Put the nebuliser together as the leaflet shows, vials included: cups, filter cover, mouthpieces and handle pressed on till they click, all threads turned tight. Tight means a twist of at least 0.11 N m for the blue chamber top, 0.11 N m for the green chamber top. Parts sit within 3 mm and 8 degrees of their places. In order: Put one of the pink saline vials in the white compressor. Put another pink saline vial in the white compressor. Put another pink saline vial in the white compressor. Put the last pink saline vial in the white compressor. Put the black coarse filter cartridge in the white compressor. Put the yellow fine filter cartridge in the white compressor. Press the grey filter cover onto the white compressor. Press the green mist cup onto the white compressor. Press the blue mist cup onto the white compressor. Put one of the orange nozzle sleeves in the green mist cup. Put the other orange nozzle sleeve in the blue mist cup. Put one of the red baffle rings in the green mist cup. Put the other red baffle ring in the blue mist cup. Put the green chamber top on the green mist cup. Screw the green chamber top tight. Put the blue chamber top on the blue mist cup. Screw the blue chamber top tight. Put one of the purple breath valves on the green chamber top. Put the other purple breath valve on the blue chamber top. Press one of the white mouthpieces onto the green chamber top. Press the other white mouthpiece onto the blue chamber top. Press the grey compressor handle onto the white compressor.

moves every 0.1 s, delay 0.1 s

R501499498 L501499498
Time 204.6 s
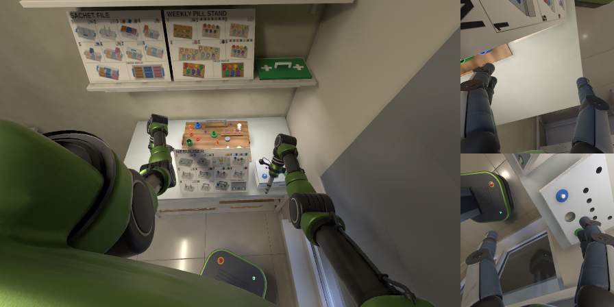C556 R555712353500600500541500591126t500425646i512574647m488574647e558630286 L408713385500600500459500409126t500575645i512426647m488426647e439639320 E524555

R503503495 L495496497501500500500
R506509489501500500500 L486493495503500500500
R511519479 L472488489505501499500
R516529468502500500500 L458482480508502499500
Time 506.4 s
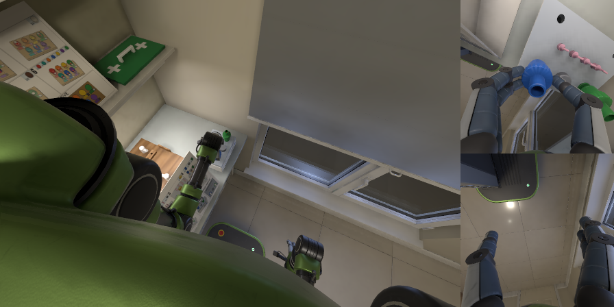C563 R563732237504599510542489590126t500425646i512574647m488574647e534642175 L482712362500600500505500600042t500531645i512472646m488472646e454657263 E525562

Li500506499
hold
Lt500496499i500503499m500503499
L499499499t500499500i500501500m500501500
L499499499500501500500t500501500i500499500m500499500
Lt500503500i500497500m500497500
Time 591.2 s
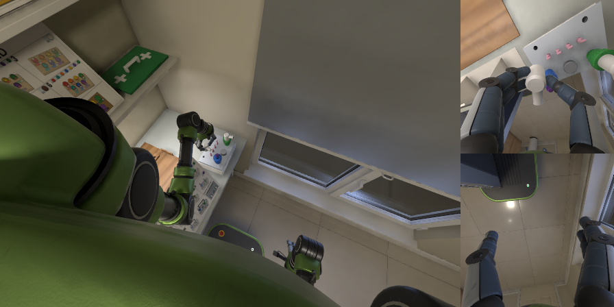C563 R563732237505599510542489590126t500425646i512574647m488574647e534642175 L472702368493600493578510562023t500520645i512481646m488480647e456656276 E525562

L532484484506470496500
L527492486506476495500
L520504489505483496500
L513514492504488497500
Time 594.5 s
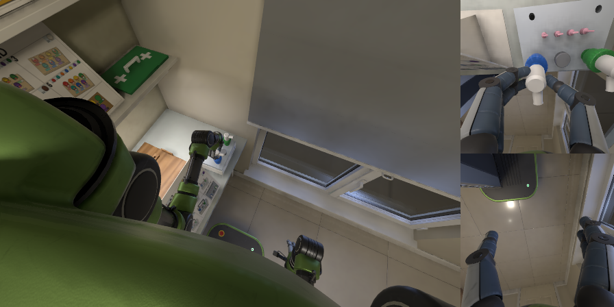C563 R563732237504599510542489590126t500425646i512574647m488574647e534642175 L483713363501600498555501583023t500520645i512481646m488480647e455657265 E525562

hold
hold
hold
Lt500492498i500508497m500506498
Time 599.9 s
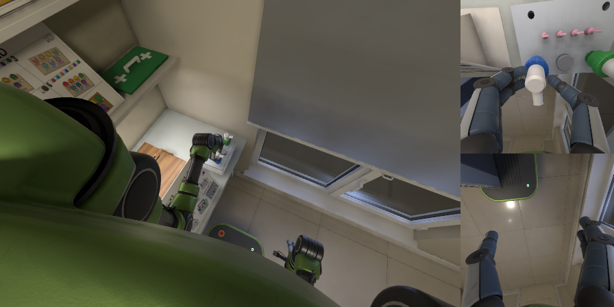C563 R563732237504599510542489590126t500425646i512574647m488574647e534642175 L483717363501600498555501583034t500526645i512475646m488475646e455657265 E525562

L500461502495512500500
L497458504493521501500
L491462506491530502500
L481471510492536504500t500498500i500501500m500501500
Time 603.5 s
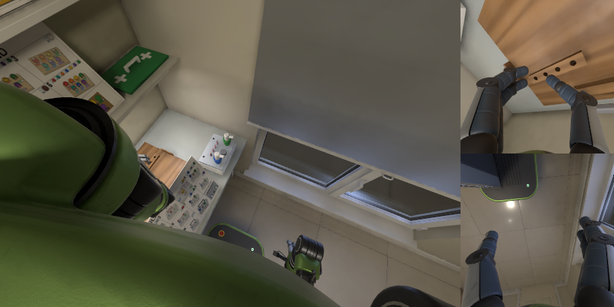C563 R563732237505599510542489590126t500425646i512574647m488574647e535642175 L375729356528593525409533477028t500523645i512478647m488477647e436653287 E525562

L448486488500535525500
L447488486498533527500
L446490485496529529500
L450492485495525529500
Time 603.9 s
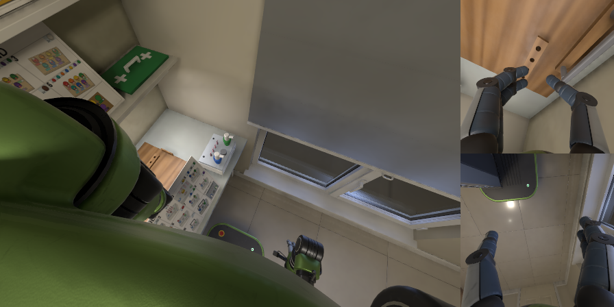C563 R563732237505599510542489590126t500425646i512574647m488574647e535642175 L358725352510598517401508515029t500523645i512478647m488477647e434653286 E525562

L456496486495521527500
L465503488495516523500
L475511490496512518500
L484516493497508512500
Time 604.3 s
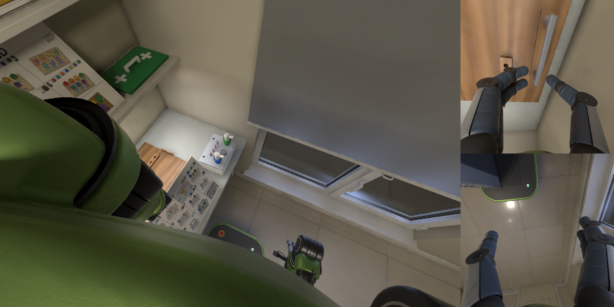C563 R563732237505599510542489590126t500425646i512574647m488574647e535642175 L343725348485598512409482538029t500523645i512478647m488477647e434653284 E525562

L492517496
L497514498
L500509499
hold
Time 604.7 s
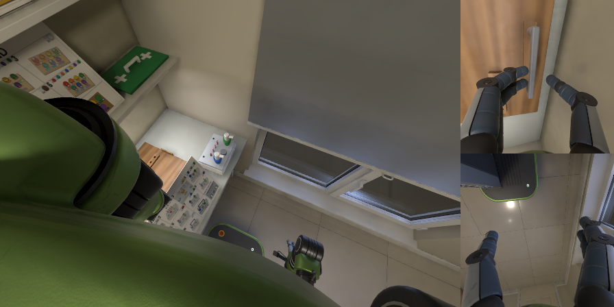C563 R563732237505599510542489590126t500425646i512574647m488574647e535642175 L339730347479597511413476543029t500523645i512478647m488477647e433652285 E525562

hold
hold
hold
hold
L500505499
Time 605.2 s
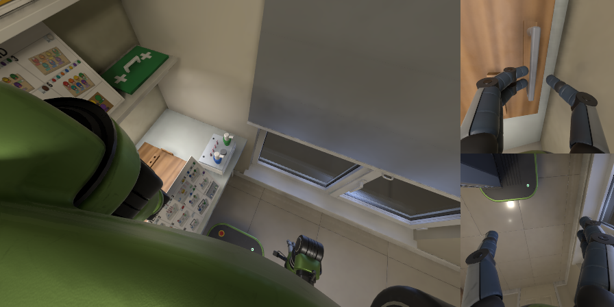C563 R563732237505599510542489590126t500425646i512574647m488574647e535642175 L339731347478597511413476543029t500523645i512478647m488477647e433652285 E525562

L500511499500501501500
L500518499
L501520499
L501519499
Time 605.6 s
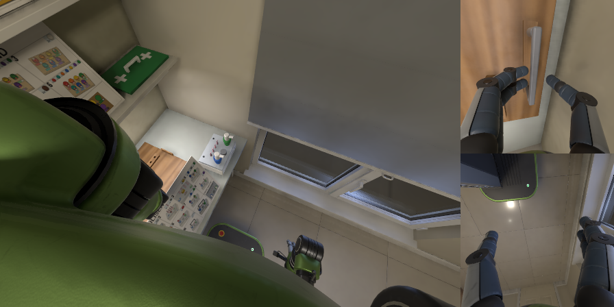C563 R563732237505599510542489590126t500425646i512574647m488574647e535642175 L339736347478597511413475543029t500523645i512478647m488477647e431652286 E525562

L501514499
L501508499
L501504499
hold
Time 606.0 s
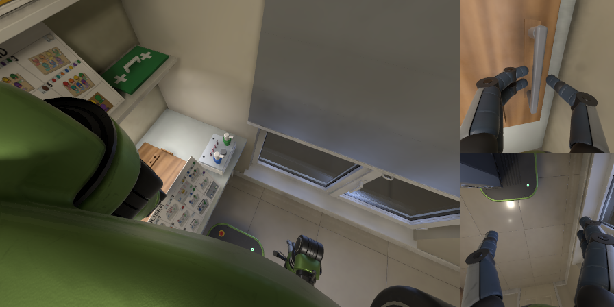C563 R563732237505599510542489590126t500425646i512574647m488574647e535642175 L339740346478597511413475543029t500523645i512478647m488477647e429651287 E525562

Lt500496500i500505500m500505500
Lt500488500i500512500m500512500
Lt500497499i500503499m500503499
Lt500498500i500503500m500503500
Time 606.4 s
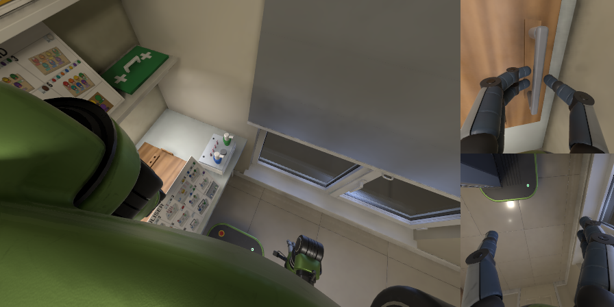C563 R563732237505599510542489590126t500425646i512574647m488574647e535642175 L339740346478597511413475543014t500516645i512485647m488484647e429651287 E525562

Lt500499500i500501500m500501500
Lt500495499i500505499m500505499
Lt500492498i500507498m500507498
Lt500501500i500501500m500501500
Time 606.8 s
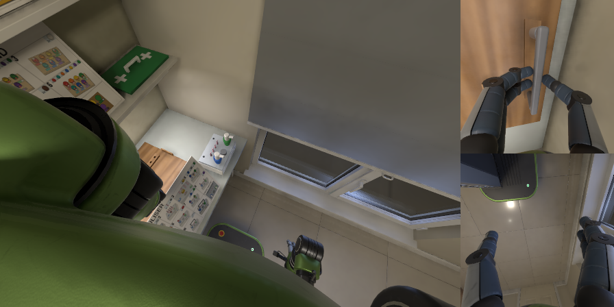C563 R563732237505599510542489590126t500425646i512574647m488574647e535642175 L339740346478597511413475543012t500515645i512486647m488486646e429651287 E525562

Lt500498499i500503499m500502499
Lt500494498i500505498m500504498
Li500506498m500505498
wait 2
L501490500
L501481500
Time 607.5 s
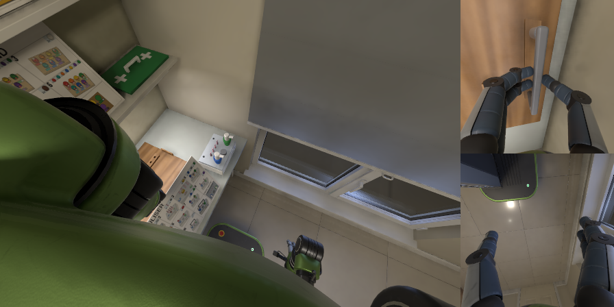C563 R563732237505599510542489590126t500425646i512574647m488574647e535642175 L339739346478597511413475543011t500515645i512486646m488486646e429651287 E525562

L505472501
L512469502499501499500
L527474506499502498500
L544482510499503497500
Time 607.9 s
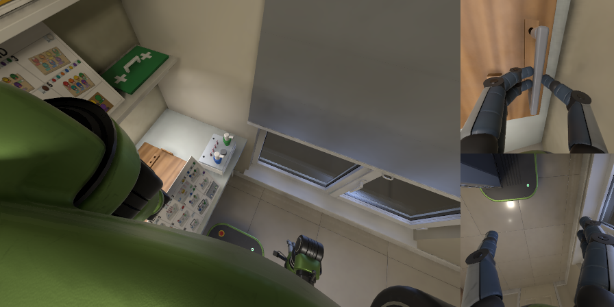C563 R563732237505599510542489590126t500425646i512574647m488574647e535642175 L342731347479597511413476544011t500514645i512486646m488486646e435653284 E525562

L562491515499504495500
L573495520499503494500
L579495523500501493500
L581492525500498492500
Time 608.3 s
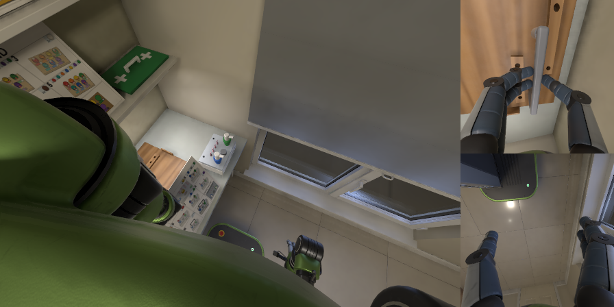C563 R563732237505599510542489590126t500425646i512574647m488574647e535642175 L364728353485598510414482547011t500514645i512486647m488486646e445656279 E525562

L581488526500495492500
L580484527498492493500
L580481528495489496500
L581481528492487500500
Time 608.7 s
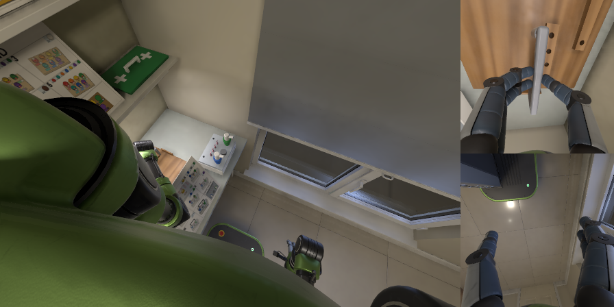C563 R563732237505599510542489590126t500425646i512574647m488574647e535642175 L390724362491599507410489541011t500514645i512486647m488486646e451656276 E525562

L582484529488491506500
L583489529485496511500
L584491529488502511500
L584491529494506509500
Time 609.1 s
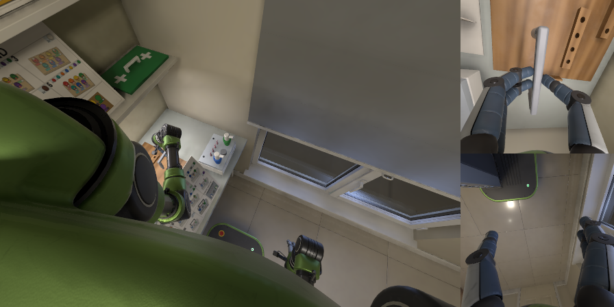C563 R563732237505599510542489590126t500425646i512574647m488574647e535642175 L416720370482598493408486537011t500514645i512486647m488486646e454656283 E525562

L583488528500508506500
L581484527505507503500
L577481525508505501500
L572480523510502499500
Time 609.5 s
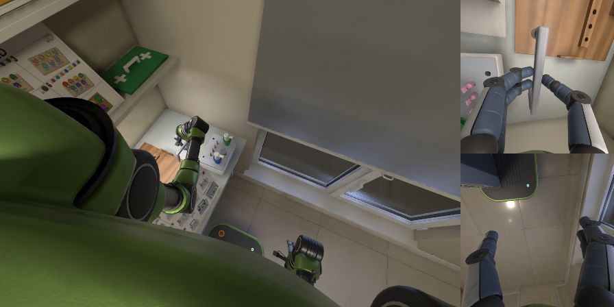C563 R563732237505599510542489590126t500425646i512574647m488574647e534642175 L441716379475597497412479543011t500514645i512486647m488486646e458654288 E525562

L563484521511500498500
L554490517510498498500
L540501513508498498500
L528510508505498498500
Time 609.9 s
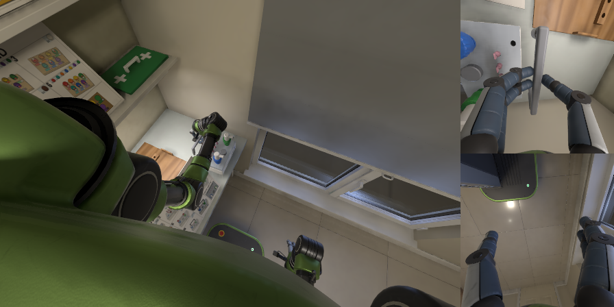C563 R563732237504599510542489590126t500425646i512574647m488574647e534642175 L460712386477597508412476540011t500514645i512486647m488486646e463653292 E525562

L515516504503499498500
L507516501
L502512499
hold
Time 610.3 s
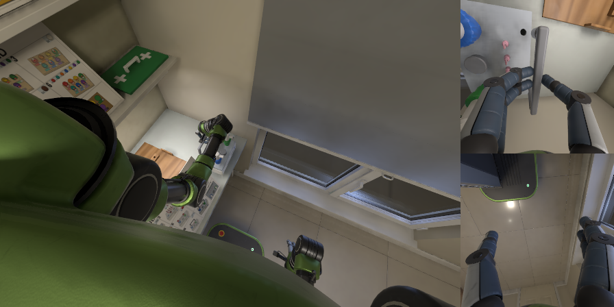C563 R563732237504599510542489590126t500425646i512574647m488574647e534642175 L464717387478597510411476538011t500514645i512486647m488486646e464653294 E525562

L500502499
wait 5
L499499499
hold
L499499498
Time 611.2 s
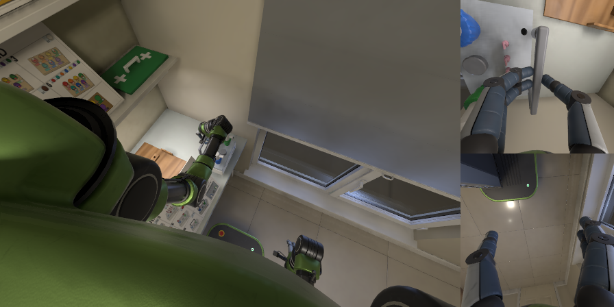C563 R563732237504599510542489590126t500425646i512574647m488574647e534642175 L464718387478597510411476538011t500514645i512486647m488486646e464653294 E525562

hold
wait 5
L501499499
L503500498499499499500t500494498i500507498
L504500498499499497500
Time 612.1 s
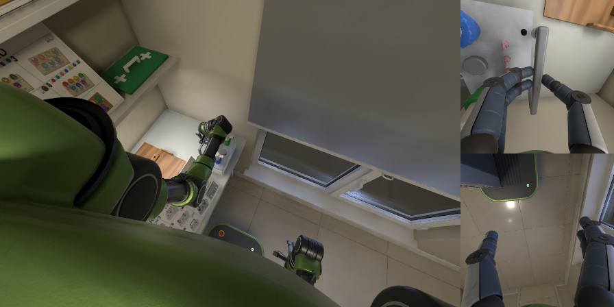C563 R563732237504599510542489590126t500425646i512574647m488574647e534642175 L464718387478597510411476538011t500514645i512486647m488486646e464653294 E525562

L505500497
L505500497499500497500
L505500497499500497500
L504500497499500497500
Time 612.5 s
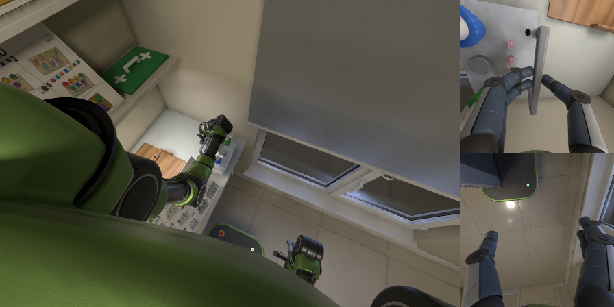C563 R563732237504599510542489590126t500425646i512574647m488574647e534642175 L466718386481598509410479538011t500514645i512487647m488486646e464653294 E525562

L503500498
L502501498499499498500
L501501499
L500502499
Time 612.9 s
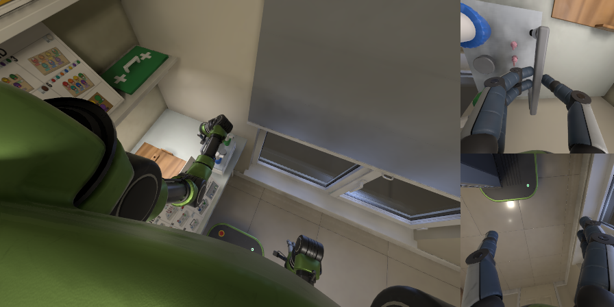C563 R563732237504599510542489590126t500425646i512574647m488574647e534642175 L467719386484598507409482538011t500514645i512487647m488486646e464653294 E525562

L500503499500500500500
L500505499
L500505499
L500505499
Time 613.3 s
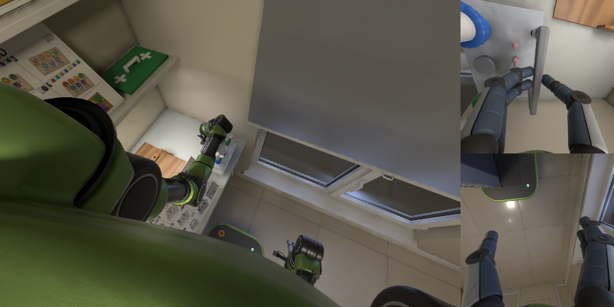C563 R563732237504599510542489590126t500425646i512574647m488574647e534642175 L467720386484598507409482538011t500514645i512487647m488486646e465652295 E525562

L500505499
L500506499
L499507498
L499498498
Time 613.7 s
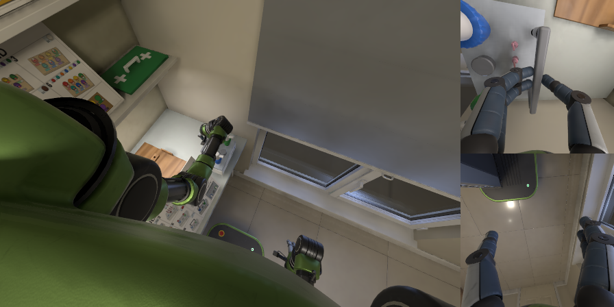C563 R563732237504599510542489590126t500425646i512574647m488574647e534642175 L467722386484598507409482538010t500514645i512487646m488486646e465652295 E525562

hold
hold
hold
L499499499
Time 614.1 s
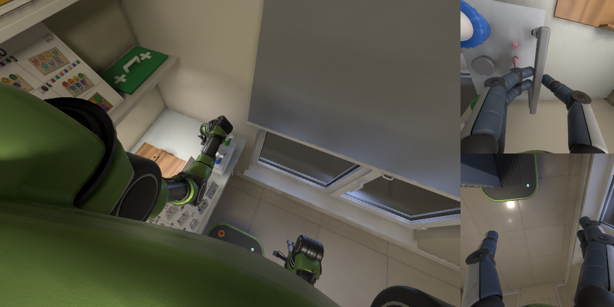C563 R563732237504599510542489590126t500425646i512574647m488574647e534642175 L467721386484598507409482538011t500514645i512487647m488486646e465652295 E525562

hold
L499498499
L499494499
L499492499
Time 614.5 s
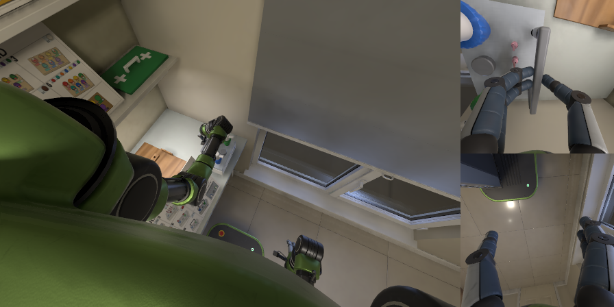C563 R563732237504599510542489590126t500425646i512574647m488574647e534642175 L467721386484598507409482538011t500514645i512487647m488486646e464652295 E525562

L500493499
hold
hold
L500498499
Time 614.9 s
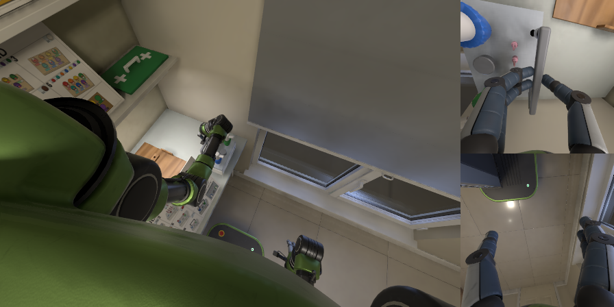C563 R563732237504599510542489590126t500425646i512574647m488574647e534642175 L467719386484598507409482538011t500514645i512487647m488486646e464652294 E525562

hold
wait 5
L500500499500500499500
L499501499499499497500
L499501499499498496500
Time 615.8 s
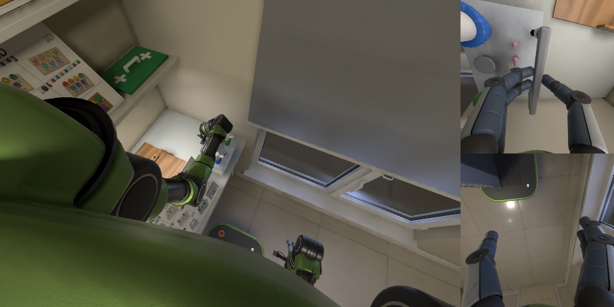C563 R563732237504599510542489590126t500425646i512574647m488574647e534642175 L467719386485599507409483538011t500514645i512487647m488486646e464652294 E525562

L499501499499498495500
hold
L500501499500499498500
L500502499
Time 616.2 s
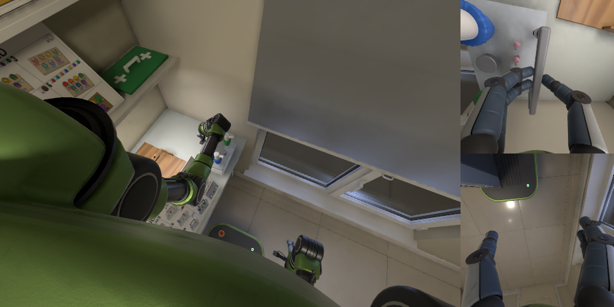C563 R563732237504599510542489590126t500425646i512574647m488574647e534642175 L467720386489599506408488536011t500514645i512487647m488486646e464652295 E525562

L500504499
L500505499
L500506499
L500506499
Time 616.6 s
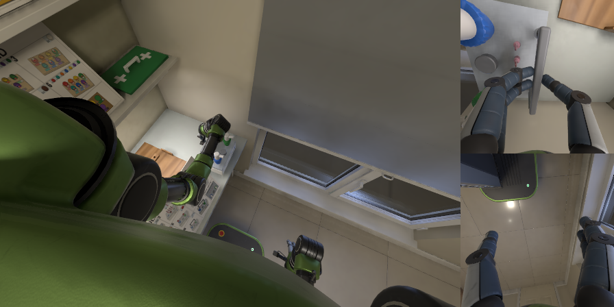C563 R563732237504599510542489590126t500425646i512574647m488574647e534642175 L467722386489599506407488536011t500514645i512487647m488486646e464652295 E525562

L499506499
L499506499
L499506499
L500505499
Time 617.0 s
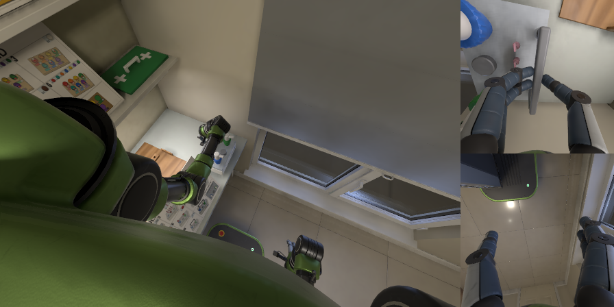C563 R563732237504599510542489590126t500425646i512574647m488574647e534642175 L467724386489599506407488536011t500514645i512487647m488486646e464652296 E525562

L500505499
L500504498
L500503499
hold
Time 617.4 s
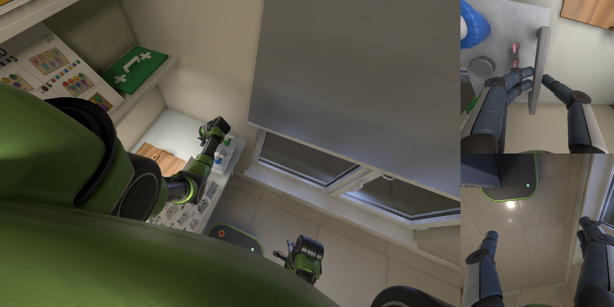C563 R563732237504599510542489590126t500425646i512574647m488574647e534642175 L467725385489599506407488536011t500514645i512487647m488486646e464652296 E525562

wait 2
Lt500491497i500508496m500506499
Lt500483492i500515493m500513496
Lt500474486i500522489m500520492
Lt500475486
hold
L499502499
L499503499i500522489m500520491
L500505499
L500507499
